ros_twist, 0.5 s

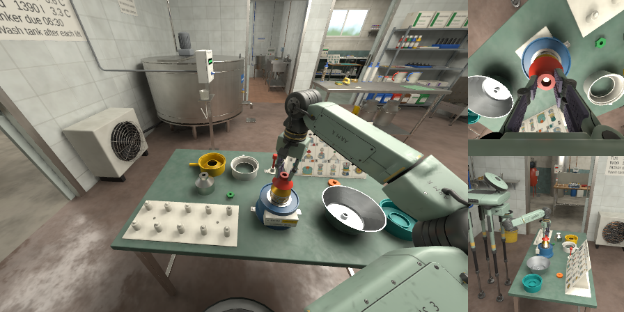R 669 -150 214, 0 0 -100, 58 82 0, 29. Base. Camera 244 5 587, 81 5 -58, 6 -100 0

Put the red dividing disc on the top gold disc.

twist: {linear: {x: 0.001, y: 0.000, z: -0.027}, angular: {x: 0.00, y: 0.00, z: 0.00}}
gripper: {position: 0.024}
cmd_vel: {linear: {x: 0.000, y: 0.000}, angular: {z: 0.000}}
